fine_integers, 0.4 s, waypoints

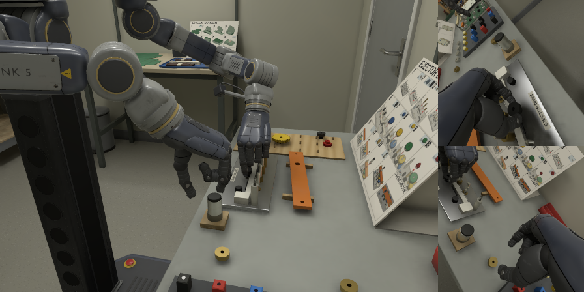R 407 -273 137, 0 1 -100, 86 50 1, 20, tips 15 22 125, 15 71 126, 7 43 74, -10 40 66, -22 39 59. L 434 -13 39, 0 -1 -100, -1 100 -1, 9, tips 15 -31 124, 15 -64 125, 6 -45 63, -10 -43 56, -22 -41 51. Base. Camera 545 -718 426, -22 88 -42, 97 24 -2
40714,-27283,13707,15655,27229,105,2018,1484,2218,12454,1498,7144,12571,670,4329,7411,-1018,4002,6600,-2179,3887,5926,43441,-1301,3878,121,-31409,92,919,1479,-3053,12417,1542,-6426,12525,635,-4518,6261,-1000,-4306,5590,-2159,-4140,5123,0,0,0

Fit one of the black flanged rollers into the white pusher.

40717,-27265,13711,15653,27228,96,2014,1495,2167,12459,1495,7190,12569,665,4384,7388,-1026,4049,6584,-2127,3932,5897,43455,-1292,3306,123,-31411,86,0,1477,-3348,12318,1542,-6123,12425,634,-4520,6254,-1014,-4336,5564,-2117,-4139,5125,-19,-22,-1
